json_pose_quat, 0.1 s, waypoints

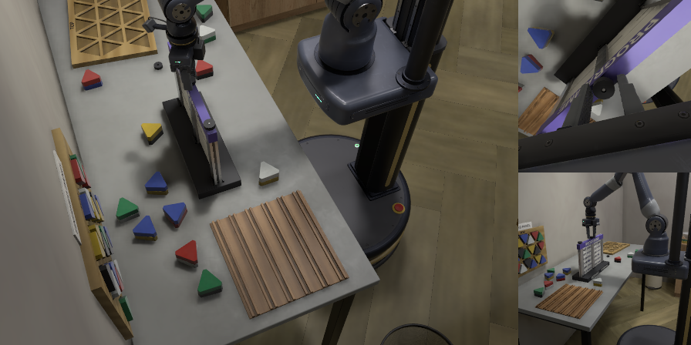R 491 -4 259, 0 1 -100, -48 -88 0, 36. Base. Camera 676 913 1167, -21 -53 -82, -93 38 -1
{"arm": {"position": [0.491, -0.004, 0.259], "rotation": [0.003, -0.968, 0.250, 0.003], "gripper": 0.036}, "base": [0.000, 0.000, 0.000]}

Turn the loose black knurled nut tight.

{"arm": {"position": [0.491, -0.004, 0.258], "rotation": [0.001, -0.975, 0.221, 0.003], "gripper": 0.002}}
